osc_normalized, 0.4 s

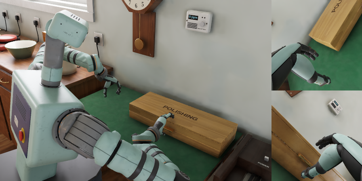R 559 -67 67, 79 21 -58, 56 15 82, 73, tips 13 -4 104, 18 82 105, 3 82 105. L 443 237 132, -5 0 -100, -100 3 5, 60, tips 12 -3 105, 18 -75 105, 3 -75 105. Base. Camera -118 -790 733, 51 74 -45, 82 -57 0

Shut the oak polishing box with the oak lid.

[-0.185, -0.083, 0.070, -0.005, 0.032, -0.006, -0.97, -0.001, -0.017, 0.000, 0.000, 0.018, 0.000, 0.000, 0.018, 0.000, 0.000, 0.000, 0.000, 0.000, 0.000, 0.000, -0.49, 0.000, 0.000, 0.000, 0.000, 0.000, 0.000, 0.000, 0.000, 0.000, 0.000, 0.000, 0.000]
